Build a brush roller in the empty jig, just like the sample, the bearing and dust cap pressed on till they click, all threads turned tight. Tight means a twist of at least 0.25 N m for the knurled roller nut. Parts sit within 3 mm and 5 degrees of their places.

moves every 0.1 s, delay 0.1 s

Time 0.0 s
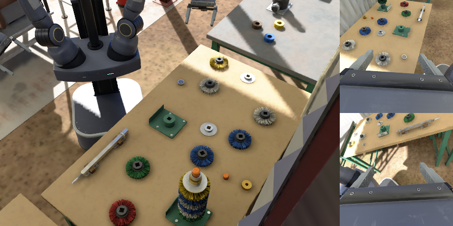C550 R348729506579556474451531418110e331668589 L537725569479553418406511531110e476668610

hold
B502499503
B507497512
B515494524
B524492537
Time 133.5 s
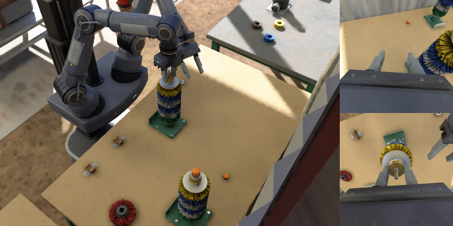C550 R503720475500600500575500566035e431673503 L531738496540562433414500449055e484678606

R499499500500556500500
R499499500500558500500
R498499500500557500500
R498499500500558500500e511511516
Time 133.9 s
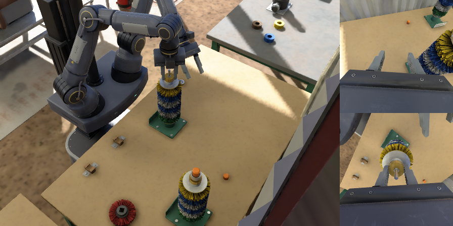C550 R503720475500600500600500498035e434676509 L531738496540562433414500449055e484678606

R498499500500557500500
R499499500500558500500
R499499500500558500500
R498499500500558500500
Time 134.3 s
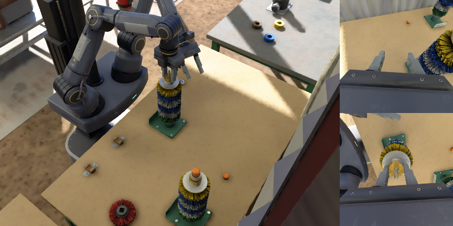C550 R503720475500600500566500425035e438680515 L531738496540562433414500449055e484678607

R498499500500557500500e513514512
R498499500500558500500
R499499500500558500500
R499499500500558500500e507507503
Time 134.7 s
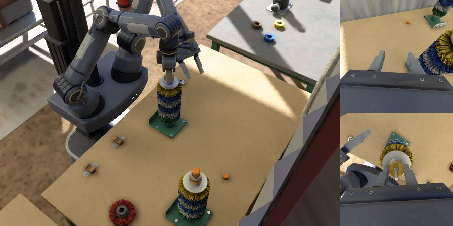C550 R503720475500600500490500401035e443685520 L531738496540562433414500449055e484678607

R499499500500559500500e502501500
R498499500500558500500e501500500
R498499500500558500500e500499499
R498499500500558500500e501501499
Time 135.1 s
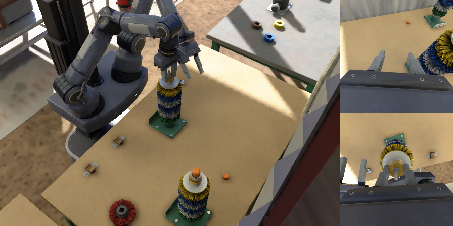C550 R503720475500600500420500441035e445687521 L531738496540562433414500449055e484678606

R498499500501558500500e501501499
R499499500501559500500e502500499
R499499500501559500500e501499499
R498499500501558500500e500499498
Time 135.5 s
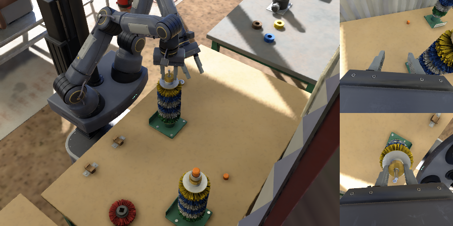C550 R503720475500600500402500519035e445687521 L531738496540562433414500449055e484678607

R498499500500559500500e499499498
R498499500500558500500e501501499
R499499500501559500500e501500499
R499499500501555500511
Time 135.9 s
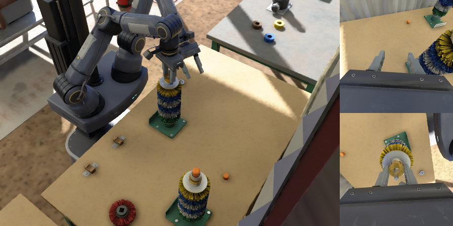C550 R503720475500600500448500586035e445687521 L531738496540562433414500449055e484678607

R498499500500540500500
R498499500500522499500
R498499500500505499500
R499500500501490500500
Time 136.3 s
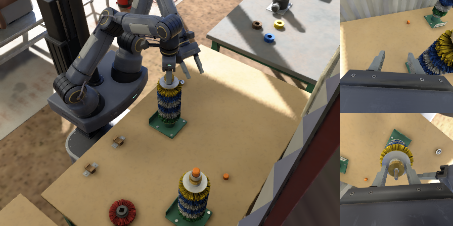C550 R503720475500600500504500600046e447689522 L531738496540562433414500449055e484677606

R499500500500469500500
R499499499500452500500
R498498500500443500500
R499499499500443500500
